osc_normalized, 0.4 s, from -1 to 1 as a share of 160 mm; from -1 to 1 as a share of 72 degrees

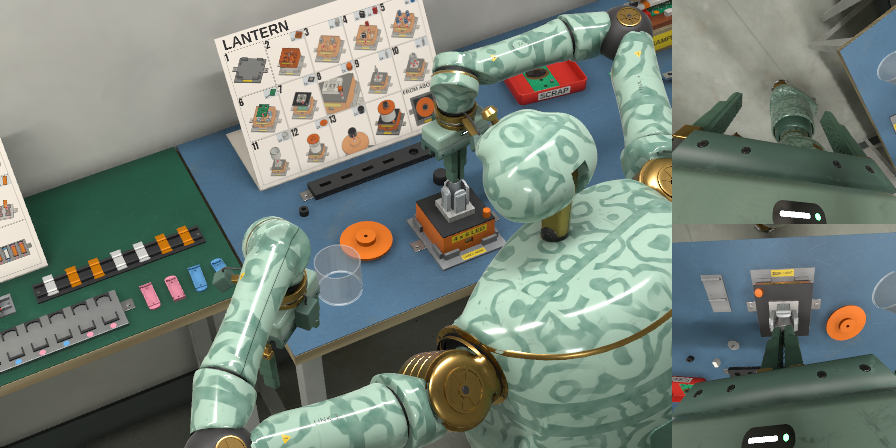R 475 -190 148, 0 0 -100, 14 99 0, 4. L 350 299 217, 0 0 -100, 32 -95 0, 110. Base. Camera -481 890 1471, 54 -46 -71, -69 -72 -7

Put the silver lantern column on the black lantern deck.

[0.005, 0.000, -0.050, 0.000, 0.000, 0.000, 1.00, 0.000, 0.000, 0.000, 0.000, 0.000, 0.000, -1.00, 0.000, 0.000, 0.000]
